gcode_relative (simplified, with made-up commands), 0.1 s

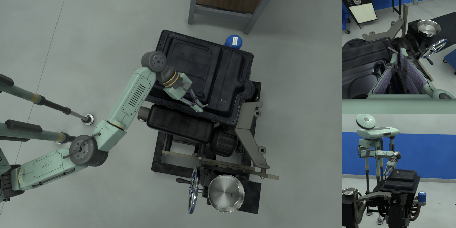R 387 736 1024, 78 26 -57, 31 -95 0, 4. Camera 476 552 1885, -14 9 -99, 56 83 0

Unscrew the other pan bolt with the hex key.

G91 G1 X0.3 Y0.0 Z-2.2 A0.0 B0.0 C0.0 S0.0
